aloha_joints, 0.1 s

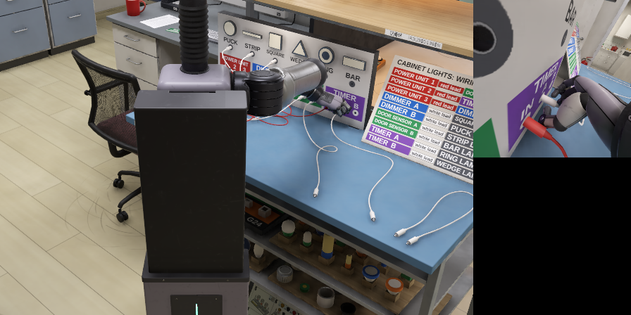R joints 81 38 61 47 56 83 -17, 572 -472 902, 35 -45 -82, -63 -76 14, 12, tips 14 22 90, 14 57 91, 6 36 60, -8 34 53. Torso joints 836. Base. Camera -1185 -74 1796, 85 -2 -52, -2 -100 1
[1.421, 0.661, 1.069, 0.818, 0.974, 1.452, -0.297, 0.15, 0.014, 0.022, 0.090, 0.014, 0.057, 0.091, 0.006, 0.036, 0.060, -0.008, 0.034, 0.053, 0.836, 0.000, 0.000, 0.000]

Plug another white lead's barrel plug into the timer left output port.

[1.476, 0.742, 1.055, 0.974, 0.954, 1.500, -0.251, 0.16, 0.015, 0.021, 0.091, 0.014, 0.058, 0.091, 0.006, 0.036, 0.062, -0.008, 0.034, 0.056, 0.836, 0.000, 0.000, 0.000]
